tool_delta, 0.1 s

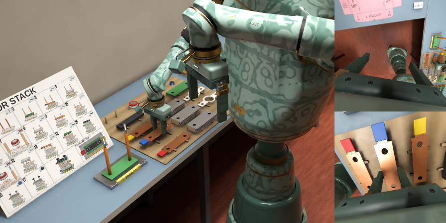R -111 1026 1470, 1 100 1, -75 0 66, 39. L 50 541 860, 0 100 0, -48 0 88, 110. Base. Camera 1068, -4 54 84, 100 8 0

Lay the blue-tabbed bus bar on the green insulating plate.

R516498444500500500490 L500500500 B500500500
